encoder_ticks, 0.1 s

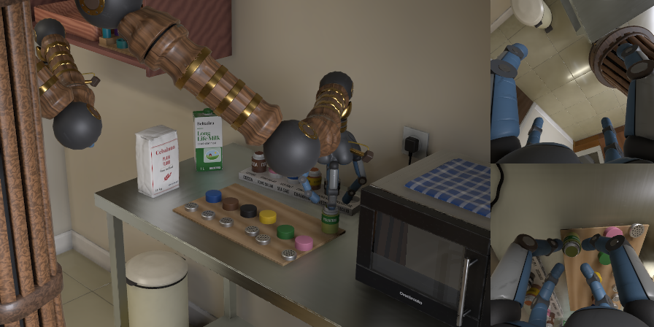R joints 81 53 -94 98 53 -92 -100, 582 -494 103, 0 0 -100, -46 89 0, 54, tips 0 -37 179, 37 0 179, 0 37 179, -37 0 179. L joints -77 43 108 133 -43 -110 35, 439 271 162, 0 0 -100, 0 -100 0, 195, tips 0 110 179, 110 0 179, 0 -110 179, -110 0 179. Torso joints 502. Camera -1085 -1247 988, 78 47 -40, 52 -86 0
2972,2653,979,3169,2650,1002,915,54,0,-37,179,37,0,179,0,37,179,-37,0,179,1173,2533,3278,3559,1558,793,2446,195,0,110,179,110,0,179,0,-110,179,-110,0,179,502

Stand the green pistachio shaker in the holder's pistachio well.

2972,2649,974,3160,2645,1011,910,54,0,-37,179,37,0,179,0,36,178,-37,0,179,1173,2533,3278,3559,1558,792,2446,195,0,110,179,110,0,179,0,-110,179,-110,0,179,502
